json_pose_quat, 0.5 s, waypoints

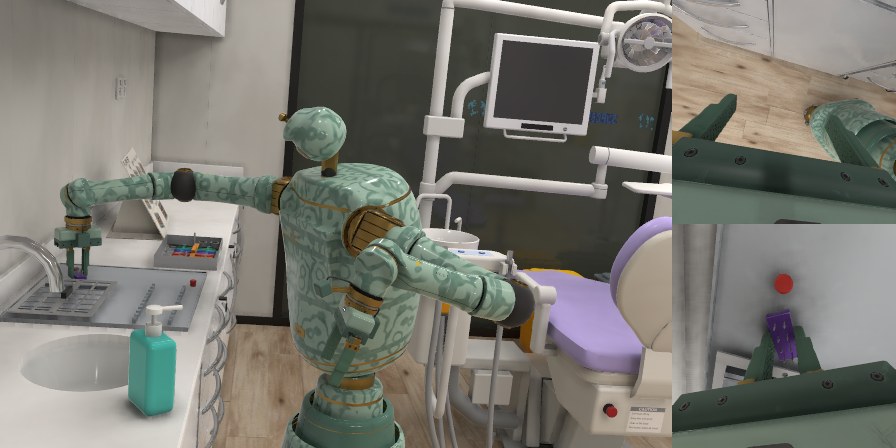R 618 -434 29, -1 0 -100, -98 -18 1, 25. L 304 445 82, 32 -12 -94, -34 -94 0, 110. Base. Camera 924 1568 600, -46 -86 -19, -89 46 9
{"right": {"position": [0.618, -0.434, 0.029], "rotation": [0.002, 0.770, -0.638, -0.003], "gripper": 0.025}, "left": {"position": [0.304, 0.445, 0.082], "rotation": [0.030, 0.970, -0.171, 0.170], "gripper": 0.110}, "base": [0.000, 0.000, 0.000]}

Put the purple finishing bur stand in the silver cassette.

{"right": {"position": [0.591, -0.465, 0.089], "rotation": [0.002, 0.773, -0.635, -0.003], "gripper": 0.000}, "left": {"position": [0.304, 0.445, 0.081], "rotation": [0.030, 0.969, -0.176, 0.169]}, "base": [0.000, 0.000, 0.001]}
